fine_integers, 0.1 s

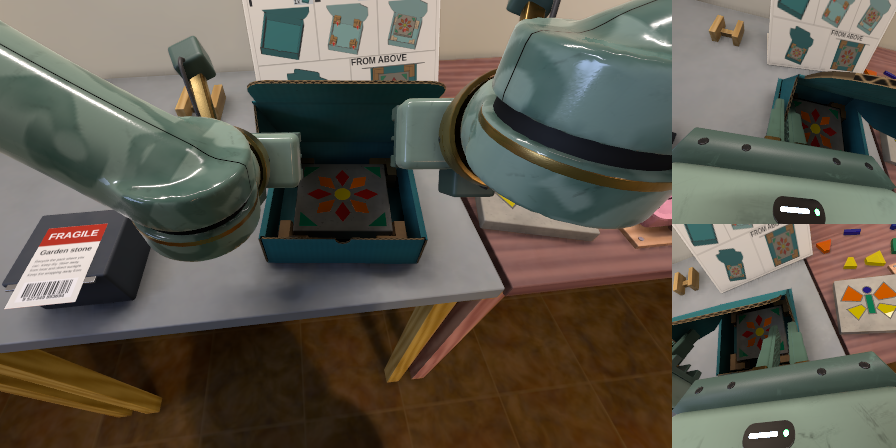R 484 -101 203, 77 0 -64, 1 -100 1, 13. L 530 92 160, 85 0 -52, 1 -100 1, 3. Base. Head 0 52. Camera 213 0 409, 61 0 -79, 0 -100 0
48441,-10050,20281,28460,176,13254,1263,52983,9172,15996,27331,279,15380,252,0,0,0,16,9084

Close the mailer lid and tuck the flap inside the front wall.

47116,-7182,24159,29225,480,11468,1263,52978,9112,15948,27334,262,15363,338,3,10,1,14,9083
